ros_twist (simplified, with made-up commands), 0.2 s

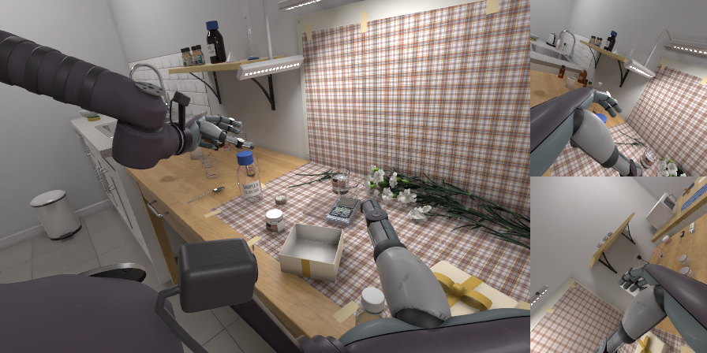R 593 -189 313, 84 54 2, 54 -84 2, 114, tips 15 -24 137, 21 109 141, 4 109 141, -13 110 136, -28 111 118. L 616 321 271, 91 -6 -42, -14 -98 -17, 93, tips 15 13 140, 24 -96 141, 6 -94 141, -9 -32 70, -22 -32 63. Camera 393 -282 451, 37 83 -42, 88 -46 -13

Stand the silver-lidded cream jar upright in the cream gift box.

right_twist: {linear: {x: 0.000, y: 0.000, z: 0.000}, angular: {x: 0.00, y: 0.00, z: 0.00}}
right_gripper: {position: 0.114}
right_thumb: {thumb_x: 0.000, thumb_y: 0.000, thumb_z: 0.000}
right_index: {index_x: 0.000, index_y: 0.000, index_z: 0.000}
right_middle: {middle_x: 0.000, middle_y: 0.000, middle_z: 0.000}
right_ring: {ring_x: 0.000, ring_y: 0.000, ring_z: 0.000}
right_little: {little_x: 0.000, little_y: 0.000, little_z: 0.000}
left_twist: {linear: {x: 0.014, y: -0.031, z: -0.206}, angular: {x: -0.16, y: 0.68, z: 0.10}}
left_gripper: {position: 0.085}
left_thumb: {thumb_x: 0.000, thumb_y: -0.014, thumb_z: 0.003}
left_index: {index_x: 0.000, index_y: 0.017, index_z: 0.002}
left_middle: {middle_x: 0.000, middle_y: 0.012, middle_z: 0.000}
left_ring: {ring_x: 0.000, ring_y: 0.000, ring_z: 0.000}
left_little: {little_x: 0.000, little_y: 0.000, little_z: 0.000}
